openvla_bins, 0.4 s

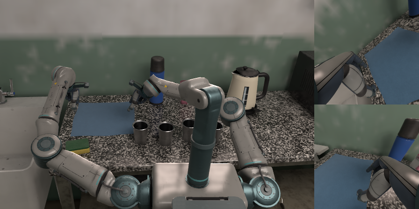R -127 1 1361, -55 72 43, 3 -49 87, 35, tips 15 10 122, 15 85 123, 7 36 87, -9 32 78, -18 33 70. L -375 3 1329, -3 87 50, 11 50 -86, 35, tips 15 -10 122, 15 -85 123, 7 -36 87, -8 -31 78, -18 -32 70. Camera 804, 3 -86 -51

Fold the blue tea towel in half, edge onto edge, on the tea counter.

125 144 181 128 128 128 97 128 128 128 128 128 128 128 128 128 128 128 128 128 128 128 123 143 182 128 128 128 96 128 128 128 128 128 128 128 128 128 128 128 128 128 128 128
